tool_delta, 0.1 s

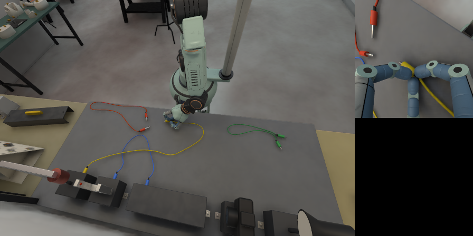R -111 746 461, -61 79 7, 78 61 -11, 8, tips 0 -12 130, 11 4 132, -11 5 132. Base. Camera 753, -8 84 54, 100 9 0

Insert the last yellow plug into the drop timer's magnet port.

R500499501500500500492t500503500i495500497m506497496 B500500500
